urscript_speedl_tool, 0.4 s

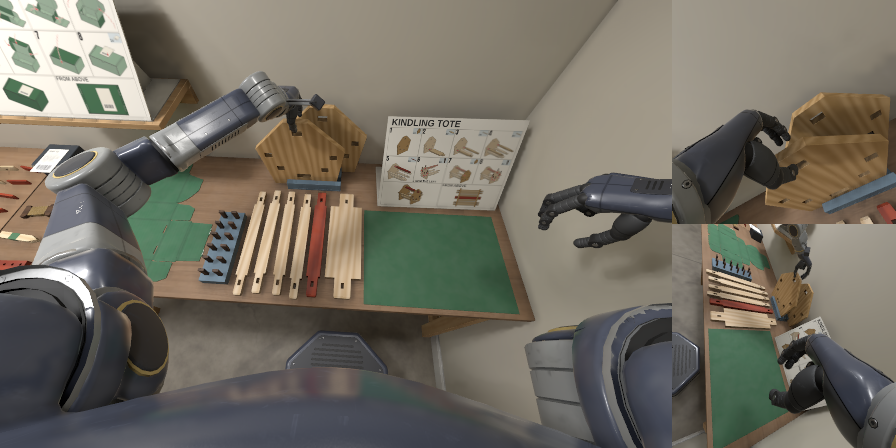R 388 366 196, 0 100 1, -72 -1 69, 41, tips 15 19 124, 24 74 125, 7 75 125, -10 40 66, -21 39 60. L -116 460 605, 2 97 25, -6 25 -97, 38, tips 15 -20 124, 24 -73 125, 6 -73 125, -10 -40 66, -21 -39 60. Base. Head 4 60. Camera 1604, 0 87 50, 100 0 0

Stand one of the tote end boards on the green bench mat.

speedl(in_tool([0.000, 0.000, 0.000, 0.00, 0.00, 0.00]), a=5) # right
rq_move(148) # right
set_thumb([0.000, 0.000, 0.000]) # right
set_index([0.000, 0.000, 0.000]) # right
set_middle([0.000, 0.000, 0.000]) # right
set_ring([0.000, 0.000, 0.000]) # right
set_little([0.000, 0.000, 0.000]) # right
speedl(in_tool([0.000, 0.005, 0.020, 0.00, 0.00, 0.00]), a=5) # left
rq_move(154) # left
set_thumb([0.000, 0.000, 0.000]) # left
set_index([0.000, 0.000, 0.000]) # left
set_middle([0.000, 0.000, 0.000]) # left
set_ring([0.000, 0.000, 0.000]) # left
set_little([0.000, 0.000, 0.000]) # left
set_base([0.000, 0.000, 0.000])
set_head([0.00, 0.00])
